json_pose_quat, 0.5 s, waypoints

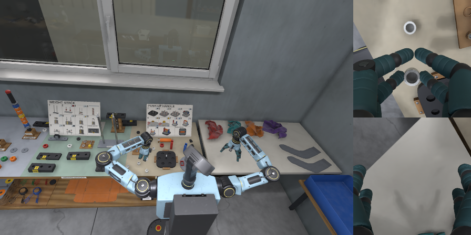R 378 -381 207, -1 0 -100, 65 76 -1, 112, tips 19 -66 131, 19 66 131, -19 66 131, -19 -66 131. L 424 256 96, 3 9 -100, 95 -32 0, 0, tips 19 11 128, 19 -6 126, -19 -17 131, -19 17 131. Base. Camera -457 186 1236, 76 -12 -64, -7 -99 10
{"right": {"position": [0.378, -0.381, 0.207], "rotation": [0.002, -0.344, -0.939, 0.003], "gripper": 0.112, "thumb": [0.019, -0.066, 0.131], "index": [0.019, 0.066, 0.131], "middle": [-0.019, 0.066, 0.131], "ring": [-0.019, -0.066, 0.131]}, "left": {"position": [0.424, 0.256, 0.096], "rotation": [0.029, -0.811, -0.584, -0.038], "gripper": 0.000, "thumb": [0.019, 0.011, 0.128], "index": [0.019, -0.006, 0.126], "middle": [-0.019, -0.017, 0.131], "ring": [-0.019, 0.017, 0.131]}, "base": [0.000, 0.000, 0.000]}

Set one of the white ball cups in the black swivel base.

{"right": {"position": [0.378, -0.382, 0.207], "rotation": [0.002, -0.344, -0.939, 0.002]}, "left": {"position": [0.433, 0.086, 0.085], "rotation": [0.067, -0.896, -0.412, -0.154], "gripper": 0.001, "thumb": [0.019, 0.010, 0.128], "middle": [-0.019, -0.005, 0.126], "ring": [-0.019, 0.005, 0.126]}}
